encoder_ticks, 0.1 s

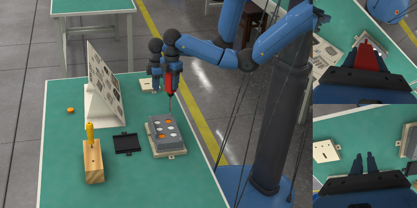R joints 25 0 98 0 -98 -6, 403 -366 112, 0 0 -100, 33 94 0, 18. L joints -47 31 76 1 -107 58, 440 -180 234, -2 -1 -100, -18 98 -1, 46. Torso joints 827. Base. Camera 1250 1009 1089, -44 -71 -56, -85 52 1
2334,2047,3164,2051,933,1980,18,1510,2405,2908,2061,829,2711,46,827,0,0,2048

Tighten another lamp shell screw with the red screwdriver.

2334,2047,3164,2051,934,1980,18,1510,2406,2908,2061,828,2711,36,827,0,0,2048
